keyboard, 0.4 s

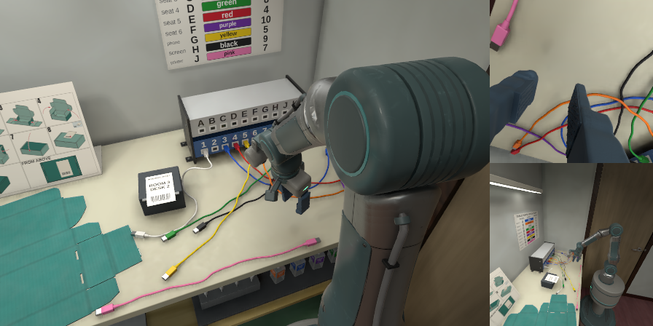R 106 635 573, 15 95 26, -65 -10 76, 38. Base. Camera 724, -1 67 75, 100 2 0

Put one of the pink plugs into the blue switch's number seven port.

> d13 f7 s34 k1 e9 l1
